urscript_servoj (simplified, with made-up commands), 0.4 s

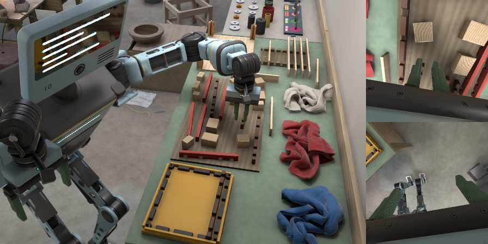R joints 22 137 43 106 139 -94 42, 414 -278 272, 0 0 -100, 0 -100 0, 110. L joints 141 69 -92 96 97 -101 -41, 511 439 93, 1 0 -100, -93 -37 -1, 20. Torso joints 259. Base. Camera 999 -546 930, -47 62 -62, 80 60 -1
right: servoj([0.3800, 2.3836, 0.7439, 1.8520, 2.4249, -1.6345, 0.7269])
right: rq_move(0)
left: servoj([2.4674, 1.2075, -1.5998, 1.6800, 1.6876, -1.7712, -0.7070])
left: rq_move(208)
set_torso([0.259])
set_base([0.000, 0.000, 0.0000])

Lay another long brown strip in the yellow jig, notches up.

left: servoj([2.4438, 1.3736, -1.5578, 1.5907, 1.6236, -1.8138, -0.9657])
set_base([0.000, 0.000, 0.0001])
